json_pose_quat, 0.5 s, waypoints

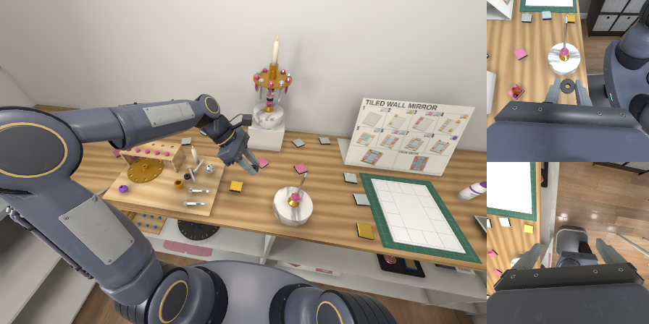R 117 -484 1192, 0 0 -100, -98 -21 0, 110. L 402 28 1074, -10 -63 -77, -99 15 1, 28. Base. Head 8 49. Camera 48 10 1504, 65 9 -75, 14 -99 0
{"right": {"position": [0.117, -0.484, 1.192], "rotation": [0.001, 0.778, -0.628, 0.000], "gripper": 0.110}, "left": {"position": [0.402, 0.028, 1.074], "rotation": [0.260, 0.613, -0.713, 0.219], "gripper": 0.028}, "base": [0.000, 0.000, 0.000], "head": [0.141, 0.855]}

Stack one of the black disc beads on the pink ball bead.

{"right": {"position": [0.118, -0.485, 1.192]}, "left": {"position": [0.394, -0.128, 1.123], "rotation": [0.299, 0.474, -0.810, 0.172], "gripper": 0.023}}
